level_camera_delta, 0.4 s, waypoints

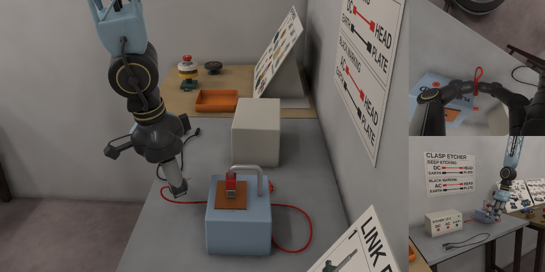R -84 468 683, 15 97 17, -35 -10 93, 4, tips 0 -16 158, 30 126 155, 0 11 160, -30 126 155. Camera 547, -2 46 89, 100 5 0

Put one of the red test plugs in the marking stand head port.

R490525436531537527496t500507496i500501500m500488493r500501500
